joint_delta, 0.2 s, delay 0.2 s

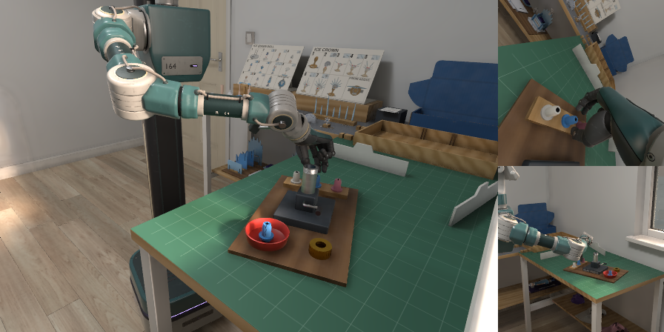R joints 68 8 -83 70 99 -46 -71, 552 211 863, 28 23 -93, -38 92 11, 32, tips 15 24 124, 24 71 125, 7 72 125, -10 40 66, -21 39 59. Torso joints 693. Camera 1063 -342 1179, -77 51 -39, 54 84 4

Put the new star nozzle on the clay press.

R483495501484497506482499t500499500i500498500m500499501r500500501l500500501
